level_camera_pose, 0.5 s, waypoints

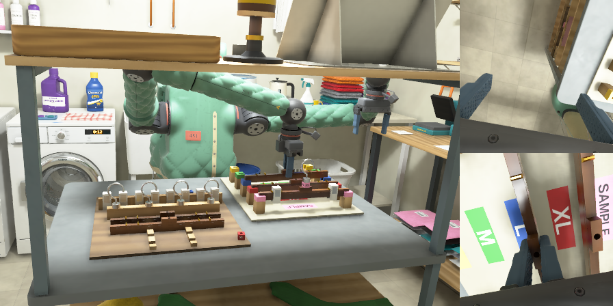R 217 414 1317, 2 100 1, 26 0 -97, 12. L 541 292 1504, 0 100 0, -97 0 -26, 110. Base. Camera 500, 1 26 97, 100 -5 0
R554604579502600501526500403012 L635573626500600500403500474110 B500500500

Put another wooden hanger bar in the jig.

R555606580500600500526500403000
